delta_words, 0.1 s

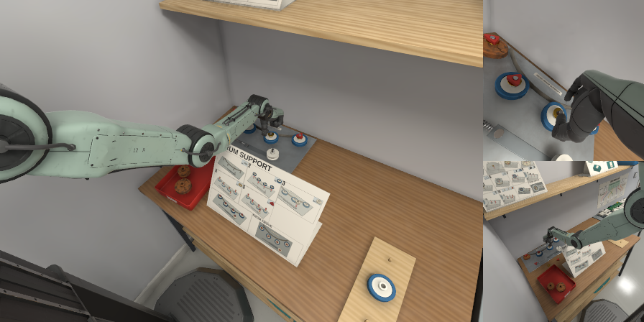R 56 770 842, 0 100 0, 56 0 83, 21, tips 22 29 128, 22 84 130, 8 52 89, -13 49 80. Base. Camera 855, -8 76 65, 99 10 0

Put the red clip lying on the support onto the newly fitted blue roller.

R left 33 up 11 away 12 ccw 1 open 1t500500501i500500500m500500500r500500500 B500500500
